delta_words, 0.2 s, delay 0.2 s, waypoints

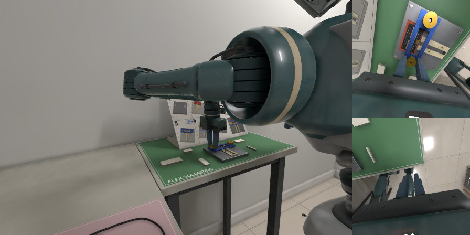R 464 205 671, 0 100 -1, 91 0 40, 15. L 140 269 660, 1 100 0, 53 0 -85, 25. Base. Camera 1161, -1 21 98, 100 6 0

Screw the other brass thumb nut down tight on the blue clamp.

R up 1 tipnear 1 L left 1 up 1 near 2 cw 30 tipleft 1 close 3 B500500500
